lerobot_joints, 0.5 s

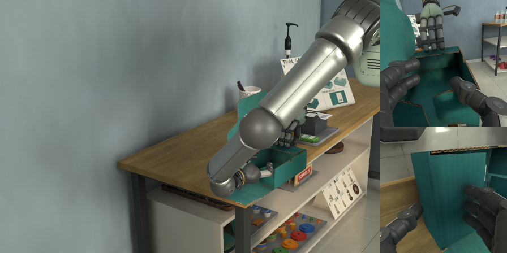R joints 75 47 -114 109 -32 -4 55, 423 -89 828, 2 52 -86, 3 85 52, 56, tips 0 -38 145, 23 36 146, 0 36 147, -23 36 147. L joints 28 47 -72 74 -30 60 92, 403 110 834, -2 -100 -4, -97 3 -22, 40, tips 0 17 143, 23 -40 146, 0 -40 146, -23 -68 146. Torso joints 806. Base. Camera -365 1400 1473, 61 -73 -32, -77 -63 -4
{"right_j1.pos": 74.5, "right_j2.pos": 46.9, "right_j3.pos": -114.3, "right_j4.pos": 109.1, "right_j5.pos": -31.8, "right_j6.pos": -4.2, "right_j7.pos": 54.7, "right_grip.pos": 45, "right_thumb_x.pos": 0.0, "right_thumb_y.pos": -37.7, "right_thumb_z.pos": 144.9, "right_index_x.pos": 23.0, "right_index_y.pos": 35.8, "right_index_z.pos": 146.5, "right_middle_x.pos": 0.0, "right_middle_y.pos": 36.3, "right_middle_z.pos": 146.9, "right_ring_x.pos": -23.0, "right_ring_y.pos": 36.5, "right_ring_z.pos": 146.9, "left_j1.pos": 27.8, "left_j2.pos": 47.4, "left_j3.pos": -71.9, "left_j4.pos": 74.4, "left_j5.pos": -29.8, "left_j6.pos": 59.8, "left_j7.pos": 91.8, "left_grip.pos": 32, "left_thumb_x.pos": 0.0, "left_thumb_y.pos": 17.4, "left_thumb_z.pos": 143.3, "left_index_x.pos": 23.0, "left_index_y.pos": -40.1, "left_index_z.pos": 146.2, "left_middle_x.pos": 0.0, "left_middle_y.pos": -40.3, "left_middle_z.pos": 146.3, "left_ring_x.pos": -23.0, "left_ring_y.pos": -67.8, "left_ring_z.pos": 146.2, "t1.pos": 805.8, "forward.pos": 0.0, "left.pos": 0.0, "turn_left.pos": 0.0}

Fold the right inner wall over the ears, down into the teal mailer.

{"right_j1.pos": 75.6, "right_j2.pos": 44.9, "right_j3.pos": -114.1, "right_j4.pos": 109.6, "right_j5.pos": -34.8, "right_j6.pos": -6.1, "right_j7.pos": 57.6, "right_grip.pos": 37, "right_thumb_x.pos": 0.0, "right_thumb_y.pos": -32.7, "right_thumb_z.pos": 144.9, "right_index_x.pos": 23.0, "right_index_y.pos": 30.8, "right_index_z.pos": 146.5, "right_middle_x.pos": 0.0, "right_middle_y.pos": 31.3, "right_middle_z.pos": 146.9, "right_ring_x.pos": -23.0, "right_ring_y.pos": 30.7, "right_ring_z.pos": 146.3, "left_j1.pos": 27.4, "left_j2.pos": 47.4, "left_j3.pos": -71.8, "left_j4.pos": 74.2, "left_j5.pos": -30.5, "left_j6.pos": 59.6, "left_j7.pos": 93.1, "left_grip.pos": 33, "left_thumb_x.pos": 0.0, "left_thumb_y.pos": 19.0, "left_thumb_z.pos": 143.7, "left_index_x.pos": 23.0, "left_index_y.pos": -39.6, "left_index_z.pos": 146.1, "left_middle_x.pos": 0.0, "left_middle_y.pos": -40.1, "left_middle_z.pos": 146.2, "left_ring_x.pos": -23.0, "left_ring_y.pos": -68.6, "left_ring_z.pos": 145.9, "t1.pos": 805.4, "forward.pos": 0.0, "left.pos": 0.2, "turn_left.pos": 0.0}
